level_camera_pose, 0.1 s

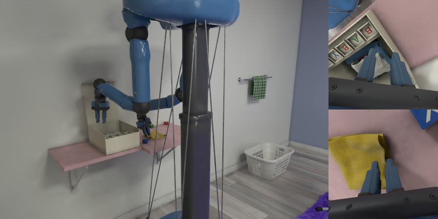R -129 527 1619, 24 95 19, -78 31 -54, 15. L -391 357 1381, -6 100 7, -99 -6 13, 30. Base. Camera 556, 0 21 98, 100 1 0
R468632655524595519422531446015 L402589595494600507401494513030 B500500500

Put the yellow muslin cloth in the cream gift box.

R467632654524595519422531445019
